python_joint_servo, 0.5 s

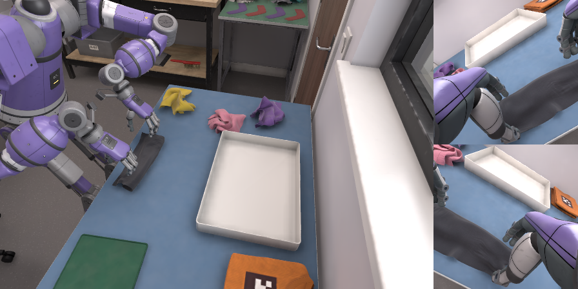R joints 24 46 -15 141 31 -90 45, 363 -191 85, -14 10 -99, 99 1 -14, 59, tips 15 10 125, 22 83 126, 4 84 125, -13 84 122. L joints 103 21 -109 131 33 -90 118, 357 -22 80, -7 -10 -99, -100 1 7, 63, tips 15 -8 125, 21 -85 126, 4 -86 126, -13 -86 122. Torso joints 431. Base. Camera 790 -712 762, -15 71 -69, 97 24 3
right.servo_j([0.422, 0.795, -0.260, 2.458, 0.546, -1.566, 0.783])
right.gripper.move(0.059)
right.move_thumb(0.015, 0.010, 0.125)
right.move_index(0.022, 0.083, 0.126)
right.move_middle(0.004, 0.084, 0.125)
right.move_ring(-0.013, 0.084, 0.122)
left.servo_j([1.799, 0.375, -1.909, 2.289, 0.568, -1.578, 2.062])
left.gripper.move(0.063)
left.move_thumb(0.015, -0.008, 0.125)
left.move_index(0.021, -0.085, 0.126)
left.move_middle(0.004, -0.086, 0.126)
left.move_ring(-0.013, -0.086, 0.122)
torso.move(0.431)
base.move(0.000, 0.000, 0.000)

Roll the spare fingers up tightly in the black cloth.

right.servo_j([0.393, 0.748, -0.302, 2.418, 0.377, -1.429, 0.779])
right.move_index(0.021, 0.084, 0.126)
left.servo_j([1.794, 0.363, -1.930, 2.211, 0.481, -1.545, 2.049])
left.gripper.move(0.067)
left.move_thumb(0.015, -0.006, 0.125)
left.move_index(0.021, -0.087, 0.126)
left.move_middle(0.004, -0.088, 0.126)
left.move_ring(-0.013, -0.089, 0.122)
torso.move(0.430)
